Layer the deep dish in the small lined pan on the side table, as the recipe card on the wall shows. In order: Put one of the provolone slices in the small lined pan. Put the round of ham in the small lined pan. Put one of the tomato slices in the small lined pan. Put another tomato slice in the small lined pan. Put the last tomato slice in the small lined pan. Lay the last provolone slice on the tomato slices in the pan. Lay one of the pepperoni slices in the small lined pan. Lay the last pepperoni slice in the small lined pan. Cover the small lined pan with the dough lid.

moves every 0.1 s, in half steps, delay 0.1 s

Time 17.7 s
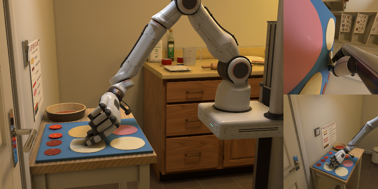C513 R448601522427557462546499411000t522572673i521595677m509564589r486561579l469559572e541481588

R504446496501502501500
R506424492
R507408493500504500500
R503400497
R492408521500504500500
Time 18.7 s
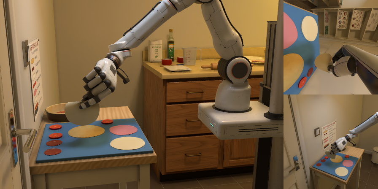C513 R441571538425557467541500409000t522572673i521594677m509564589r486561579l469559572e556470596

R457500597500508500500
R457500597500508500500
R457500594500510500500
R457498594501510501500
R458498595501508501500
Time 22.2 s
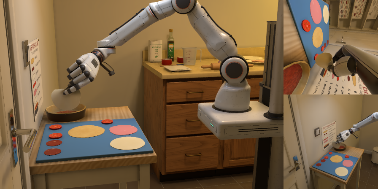C513 R417571587421557477528500404000t522571673i521594677m509564589r486561579l469559572e543480612

hold
hold
hold
hold
hold
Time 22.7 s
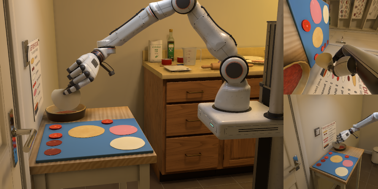C513 R417571587421557477528500404000t522571673i521594677m509564589r486561579l469559572e543480612

hold
R498512516
R494528531
R491540542
R488542545500500500500
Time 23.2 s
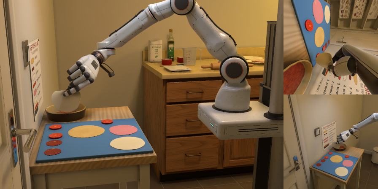C513 R416576591421557477528500404000t522571673i521594677m509564589r486561579l469559572e539483615

R488546548
R489546546
R489546549
R488542548
R488542548
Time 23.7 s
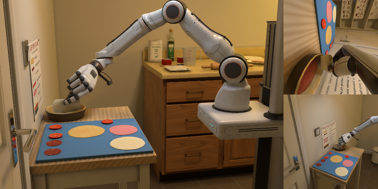C513 R412588604421557476529500404000t522571673i521594677m509564589r486561579l469559572e532493622

R488542548
R489540546
R491534539
R494524528
R495514518
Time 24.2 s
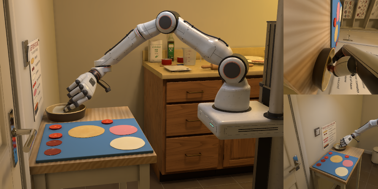C513 R408599616421557476529500404000t522571673i521594677m509564589r486561579l469559572e527503629

R500506508
hold
hold
hold
R501498499t500504498i502490498
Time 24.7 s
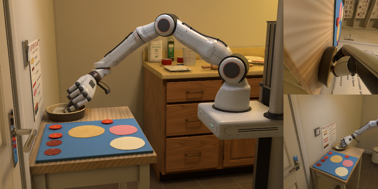C513 R408601618421557477528500404000t522571673i521594677m509564589r486561579l469559572e526504629

Rt500497500i502491498m500499504r500499502l501499502
Rt499484503i500493500m500497510r500498505l501498504
Rt499476503i500495501m500498510r500497511l501497510
Rt499478502r500498507l501498506
Rt499486501m500500503l500499503
Rt500496500m500500503r500500503l500500502
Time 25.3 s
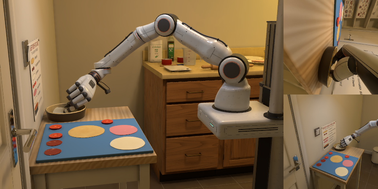C513 R408601618421557477528500404007t522546676i522589678m509562599r486558589l470556581e526504629

Rm499500503
Rt500501500m499500503r500500503l501500502
Rm500500503r500500503l501500502
Rm500501503
R501494499t500497500i499503500l500500502
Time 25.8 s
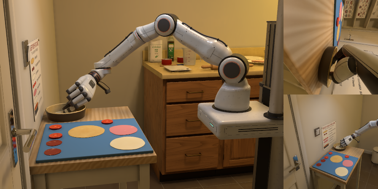C513 R408601618421557477528500404009t521545676i522588678m509561604r486557594l470556584e526504629

R501474499t500491500i499509500
R503448497t500486500i499514500
R514424492500498500500
R529416481500496500500i500506500
R553440460500496500500
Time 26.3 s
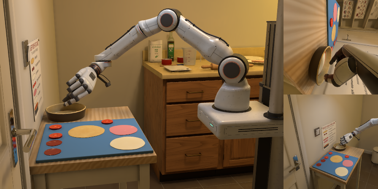C513 R411587616421557476529500404030t521531676i522602678m509562606r486557594l470556585e532496627

R575474442500494500500
R586498434500492500500
R588504435499492499500
R588504435499492499500
R589504434499492499500
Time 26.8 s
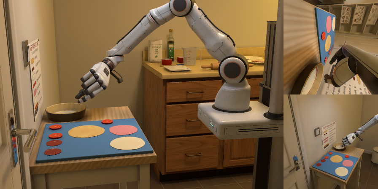C513 R432584600422557472534500406031t521530676i522602678m509562606r486557594l470556585e545480619

R589506434500490497500
R589506434500490497500
R589504434499490499500
R590504435499490499500
R588508435499492499500
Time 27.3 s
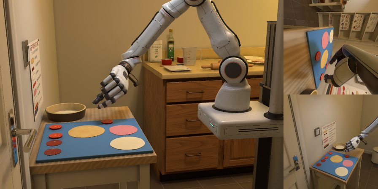C513 R456585582425557467541501409031t521530676i522602678m509562606r486557594l470556585e558471611

R588512435499492499500
R582520441499492499500
R575526445499492499500
R555524459
R533518477
